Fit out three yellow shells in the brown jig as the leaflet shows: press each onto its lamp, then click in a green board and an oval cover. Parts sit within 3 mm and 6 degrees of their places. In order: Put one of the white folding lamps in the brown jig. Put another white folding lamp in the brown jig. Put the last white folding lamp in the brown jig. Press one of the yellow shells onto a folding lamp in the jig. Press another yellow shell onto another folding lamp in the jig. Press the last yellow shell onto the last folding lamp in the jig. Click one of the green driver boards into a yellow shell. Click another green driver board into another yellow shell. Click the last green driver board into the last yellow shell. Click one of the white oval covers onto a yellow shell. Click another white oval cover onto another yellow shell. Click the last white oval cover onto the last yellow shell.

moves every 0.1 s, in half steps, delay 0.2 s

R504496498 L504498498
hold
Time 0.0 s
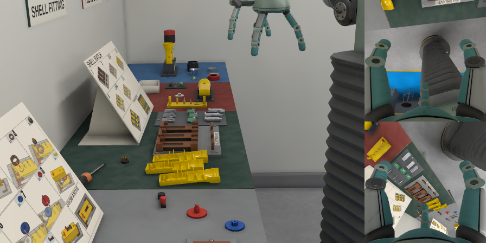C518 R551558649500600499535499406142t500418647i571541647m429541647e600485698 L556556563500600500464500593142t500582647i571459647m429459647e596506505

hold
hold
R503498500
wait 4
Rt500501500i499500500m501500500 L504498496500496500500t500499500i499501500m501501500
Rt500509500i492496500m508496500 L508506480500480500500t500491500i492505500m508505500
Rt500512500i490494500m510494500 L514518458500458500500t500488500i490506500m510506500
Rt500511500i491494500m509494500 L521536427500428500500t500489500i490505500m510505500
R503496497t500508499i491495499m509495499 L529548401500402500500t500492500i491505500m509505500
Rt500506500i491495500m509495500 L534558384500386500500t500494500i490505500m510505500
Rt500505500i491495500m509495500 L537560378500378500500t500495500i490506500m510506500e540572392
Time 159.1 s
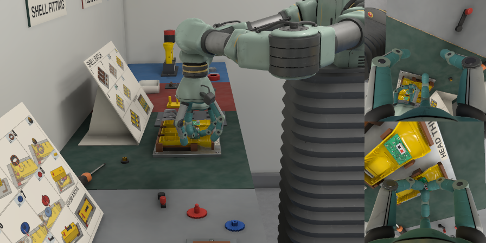C518 R507623577499600501546502411008t500488632i511506632m490506632e533562642 L504603524499600500433499425070t500544647i538479647m463479647e551544471

R501516501
R501518501
R501522501
R503528503i495496497m505498498
R503534503t500504498i494496497
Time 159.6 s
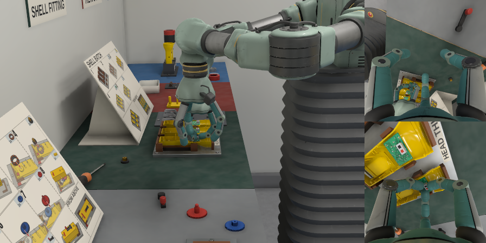C518 R507625577498600504547505412008t500488632i511506632m490506631e533563641 L504603524499600500433499425070t500544647i538479647m463479647e551544471

R503534503t500505498i493496496m506496497
Ri493496497
Rm506497498
hold
hold
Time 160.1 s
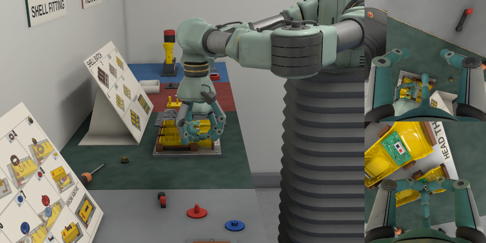C518 R507626577497600504547504412009t500487630i511506630m490506629e533563640 L505603524499600500433499425070t500544647i538479647m463479647e551544471

R504516504
R504502504
R502496504501500496500
R503492503501500493500
R503490503500500492500
R503490503500500492500
R503490503m507496496
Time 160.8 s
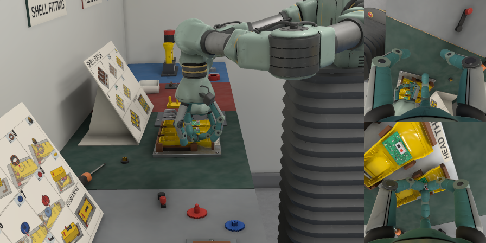C518 R507626577499600504547504412008t500488632i511506631m490506631e533563640 L504603524500600500433500425070t500544647i538479647m463479647e551544471

Ri493496495
hold
hold
Rt500504497i494497496m506497495
Rt500503498i495497497m505497497
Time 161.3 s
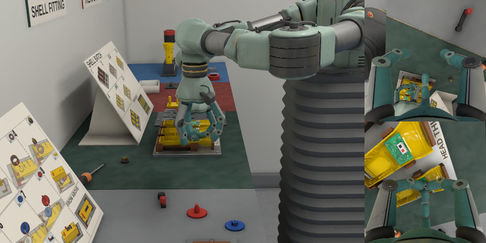C518 R507625577503600504547502412008t500488632i511506632m490506632e533562640 L504603524499600500433499425070t500544647i538479647m463479647e551544471

hold
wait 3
R504498504
hold
hold
hold
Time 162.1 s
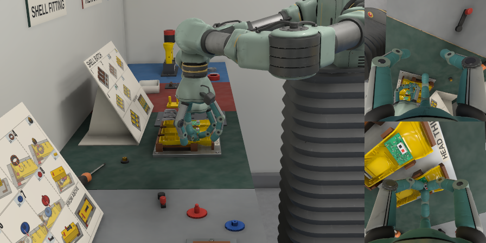C518 R507625577503600504547502412008t500488632i511506632m490505632e533562640 L504603524499600500433499425070t500544647i538479647m463479647e551544471

hold
R503500503500500503500t500504497i494497496m506497495
R503502503500500506500t500505497i493497496m507496494
Ri493496496
R503502503502500507500t500503498i495497497m505497496
R503502503500500506500i496498498m504498497
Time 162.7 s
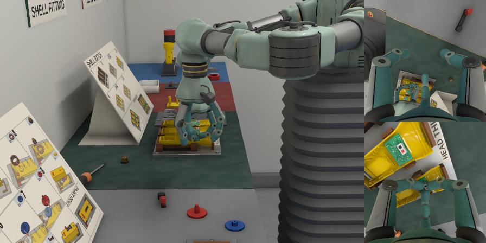C518 R507625577501600504547503412008t500488632i511506632m490506632e533562640 L504603524499600500433499425070t500544647i538479647m463479647e551544471

R503502503500500506500t500501499i499499499m502499499
Rt500499500i501500500m499500500
Rt500497500i502501500m498501500
Rt500496500i503501500m497502500
Rt500495500i504502500m496502500
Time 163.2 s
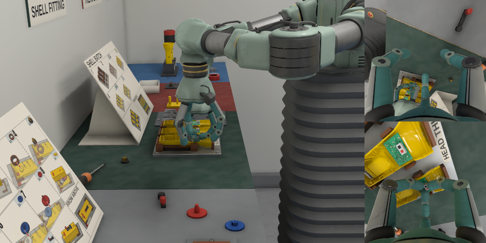C518 R507625577498600504547505412010t500487632i512507632m489506632e533562641 L504603524499600500433499425070t500544647i538479647m463479647e551544471

Rt500496501i504502501m495503501
Rt500497501m495503502
R501494501t500497502m495503502
R503476503t500496502m496503502
R500456508500502500500t500500501i498499500m500500501
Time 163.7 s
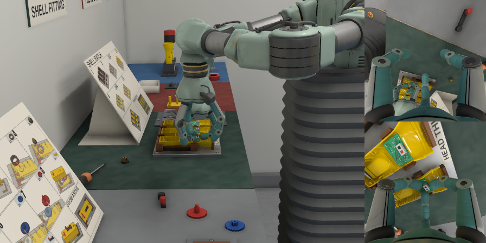C518 R507626577498600504547505412019t500483632i516509633m485508631e533563641 L504603524499600500433499425070t500544647i538479647m463479647e551544471

R490448540500510500500t500502499i497498498m503499499
R480452574499518499500t500506497i494497496m507496496
R467468609497526500500t500502500i499500500m503499500
R462482629497528500500t500501500i499500500m501499500
R458494639497530500500t500498501i502501502m498501502
